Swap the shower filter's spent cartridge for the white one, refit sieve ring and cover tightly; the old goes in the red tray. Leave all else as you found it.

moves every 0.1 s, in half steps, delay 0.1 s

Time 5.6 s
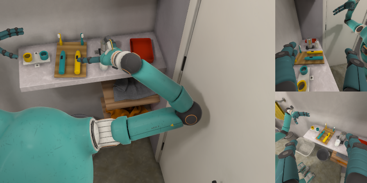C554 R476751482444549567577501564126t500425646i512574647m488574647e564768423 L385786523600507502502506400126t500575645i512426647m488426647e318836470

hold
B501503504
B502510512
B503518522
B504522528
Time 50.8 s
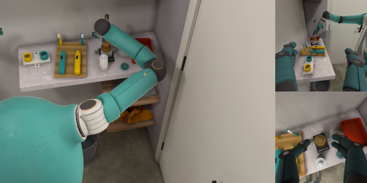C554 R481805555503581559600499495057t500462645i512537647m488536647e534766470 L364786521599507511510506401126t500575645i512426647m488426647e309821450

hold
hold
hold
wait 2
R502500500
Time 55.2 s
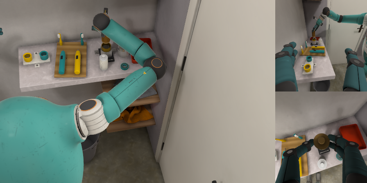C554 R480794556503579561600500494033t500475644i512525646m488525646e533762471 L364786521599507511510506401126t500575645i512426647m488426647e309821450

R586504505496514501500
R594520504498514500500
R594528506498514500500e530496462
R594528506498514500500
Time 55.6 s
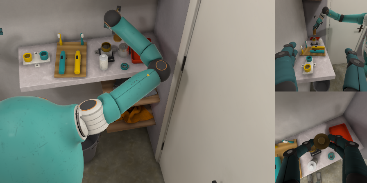C554 R497794558510580559599500484033t500475644i512525646m488525646e538761466 L364786521599507511510505401126t500575645i512426647m488426647e310821450

R594526506498512500500
R592530506498512500500
R582538506500514500500
R566550505500514500500
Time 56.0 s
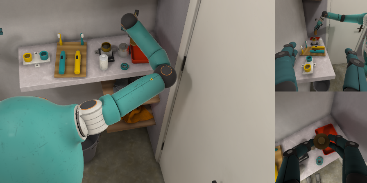C554 R518800559515581557597500474033t500475644i512525646m488525646e543760459 L364786521599507511510505401126t500575645i512426647m488426647e309821450

R537552504500510500500
R513546502500506500500
R498528500
R498508500500502498500
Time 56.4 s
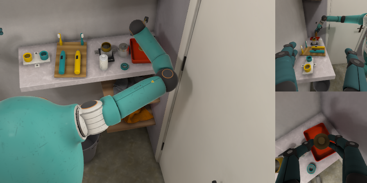C554 R528811559519581555594500467033t500475644i512525646m488525646e544764458 L364786521599507511510505401126t500575645i512426647m488426647e310821450

hold
hold
R500514500
R500530500
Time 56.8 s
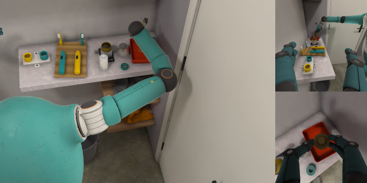C554 R527812560520581555594500466033t500475644i512525646m488525646e544765458 L364786521599507511510506401126t500575645i512426647m488426647e310821450

R500534500
R500528500
R498524498
R498520500t500523491i500480493m500480493
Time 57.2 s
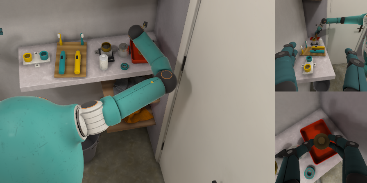C554 R527819560520581555594499466033t500475644i512525646m488525646e543767458 L364786521599507511510505401126t500575645i512426647m488426647e310821450

R500510500t500508498i500493499m500493499
Rt500499500i500501500m500501500
Rt500498500i500502500m500502500
Rt500497500i500503500m500503500
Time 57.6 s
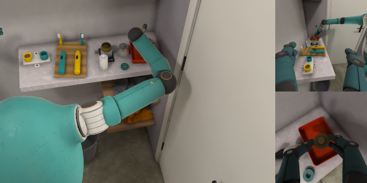C554 R527822559520581555594500466035t500474645i512526647m488526647e543768458 L364786521599507511510506401126t500575645i512426647m488426647e310821450

Rt500497500i500504500m500504500
Rt500493500i500507500m500507500
Ri500506500m500506500
Rt500495501m500504500
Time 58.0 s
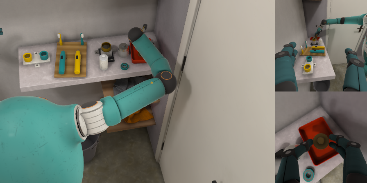C554 R527822559520581555594500466043t500470645i512530647m488530646e543768458 L364786521599507511510506401126t500575645i512426647m488426647e310821450

hold
hold
hold
R500474500498496502500
R495450497496492503500t500497500i500503500m500503500
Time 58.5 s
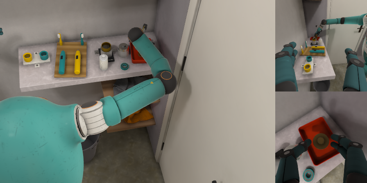C554 R527822559520581555594500466052t500465646i512534646m488534646e543768458 L364786521599507511510506401126t500575645i512426647m488426647e310821450

R473444484496488501500
R446456471496486501500m500503500
R426470462496486501500
R415486456494486501500
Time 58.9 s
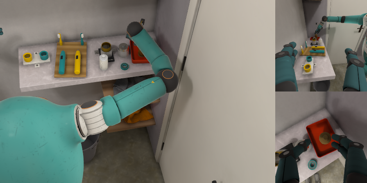C554 R521811556515583554597500474057t500462646i512536646m488536646e544763457 L364786521599507511510506401126t500575645i512426647m488426647e310821450

R411496453494486501500
R411496453496486501500
R412496452496486501500e492494512
R413496454494486501500e489494518
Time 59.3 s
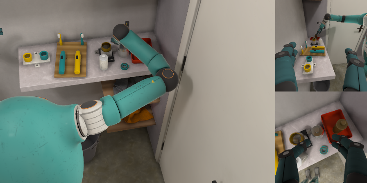C554 R502809546509585553599500484057t500462646i512536646m488537646e544762457 L364786521599507511510505401126t500575645i512426647m488426647e310821450

R413496454494486501500
R417500458494488501500
R442506470496490501500
R466520482498492500500
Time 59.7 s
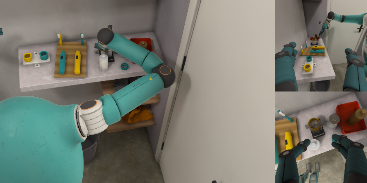C554 R483808536503586550600500494057t500462646i512536646m488537646e541762462 L364786521599507511510506401126t500575645i512426647m488426647e309821450

R486516492
R496506499
hold
R500500500498500500500
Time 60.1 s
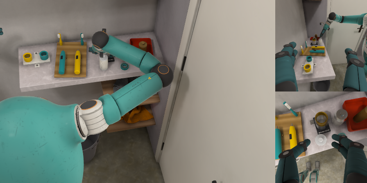C554 R478811534501587550600500497058t500462646i512536646m488537646e540764463 L364786521599507511510506401126t500575645i512426647m488426647e309821450

hold
hold
R499516506t500503500i500497500m500497500
R498530511t500506499i500496500m500496500
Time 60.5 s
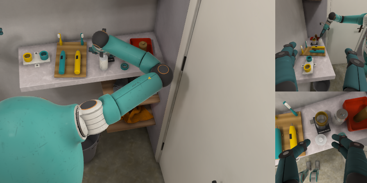C554 R478811534501587549600500497057t500462646i512536646m488537646e540764464 L364786521599507511510506401126t500575645i512426647m488426647e309821450

R497538509502500500500t500503500i500497500m500497500
R497534505t500508498i500494499m500494499
R498532502t500499500i500499500m500499500
R500528502i500501500
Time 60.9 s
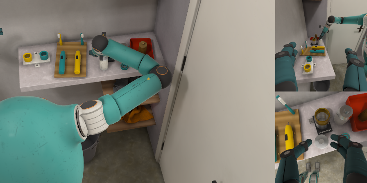C554 R478819536501587550600500497047t500468645i512532646m488532646e539768464 L364786521599507511510506401126t500575645i512426647m488426647e309821450

R500518500t500497501m500502501
hold
hold
Rt500504500i500496500m500496500
Rt500512500i500488500m500488500
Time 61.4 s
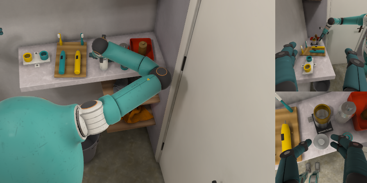C554 R478822536501587550600500497051t500466645i512533646m488533647e539770464 L364786521599507511510506401126t500575645i512426647m488426647e309821450

hold
Rt500504499i500498500m500497499
Rt500513495i500492497m500490496
Rt500525489i500482494m500481493
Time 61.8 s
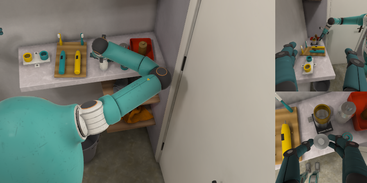C554 R478822536501587550600500497037t500472646i512527647m488527647e539770464 L364786521599507511510506401126t500575645i512426647m488426647e309821450

Rt500531486i500476491m500475491
Rm500475491
Rt500529488i500477492
Rt500522492i500482495m500479494
